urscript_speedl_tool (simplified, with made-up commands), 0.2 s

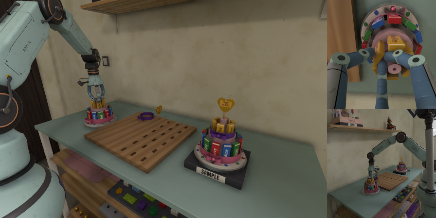R -391 280 931, 2 100 0, -48 2 88, 16, tips 0 -22 147, 9 8 144, -11 8 144. Base. Camera 1286, 0 34 94, 100 0 0

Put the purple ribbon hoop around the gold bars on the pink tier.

speedl(in_tool([0.000, 0.000, -0.003, 0.00, 0.00, 0.00]), a=5)
rq_move(227)
set_thumb([0.000, 0.008, -0.005])
set_index([0.000, 0.000, 0.000])
set_middle([0.000, 0.000, 0.000])
set_base([0.000, 0.000, 0.00])
